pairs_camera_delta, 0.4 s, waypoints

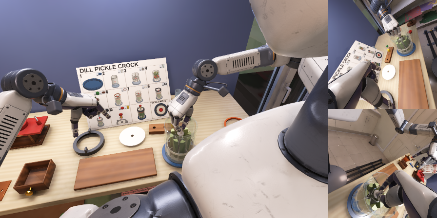R 63 69 653, 2 78 63, -81 38 -44, 0, tips 15 36 124, 16 57 125, 7 46 62, -10 42 56, -22 42 51. L -235 51 587, 2 77 64, -70 46 -54, 71, tips 16 12 123, 15 -105 124, 6 -44 74, -10 -40 66, -21 -39 60. Base. Camera 621, -2 -78 -63

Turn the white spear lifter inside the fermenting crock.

R: position x=-1 y=-1 z=-1 rotation rx=+0.4 ry=-0.4 rz=+0.5 grip=-1 thumb thumb_x=+2 thumb_y=+19 thumb_z=-8 index index_x=+3 index_y=-18 index_z=-8 middle middle_x=+0 middle_y=+0 middle_z=+0 ring ring_x=+0 ring_y=+0 ring_z=+1 little little_x=+0 little_y=+0 little_z=+0 | L: position x=+0 y=+0 z=+0 grip=-1 index index_x=+1 index_y=+0 index_z=+0 middle middle_x=+0 middle_y=+1 middle_z=-1 little little_x=+0 little_y=+0 little_z=+0 | base forward=+0 left=+0 turn_left=+0.0
